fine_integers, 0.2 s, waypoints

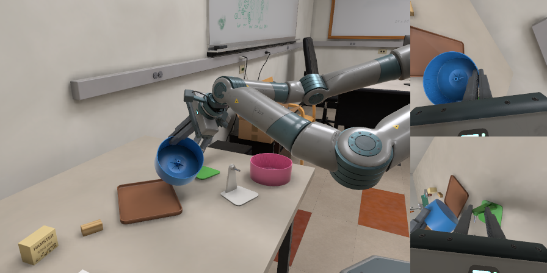R 843 163 87, 27 62 -73, -34 -65 -68, 33. L 867 316 168, 72 -21 -66, 47 -55 69, 4. Camera 493 1130 487, 30 -90 -33, -95 -31 -1
84252,16255,8746,-23342,5569,-1681,3322,86704,31592,16791,22178,10371,8370,422

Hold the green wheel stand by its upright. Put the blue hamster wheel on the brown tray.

84260,16216,8281,-23316,5573,-1648,2834,88187,32579,15831,24469,9037,8291,0
